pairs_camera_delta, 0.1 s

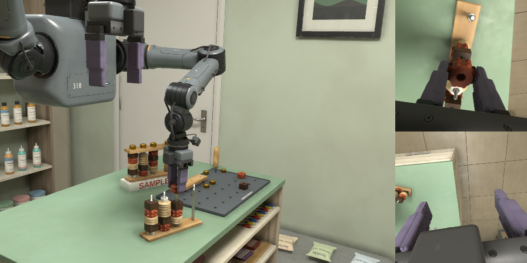R -141 -94 669, -4 98 20, -43 17 -89, 94. L -65 171 1205, -4 98 20, 64 18 -74, 37. Base. Camera 563, 4 -98 -20

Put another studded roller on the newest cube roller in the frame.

L: position x=-1 y=+15 z=+3 grip=-37 | base forward=+0 left=+0 turn_left=+0.0
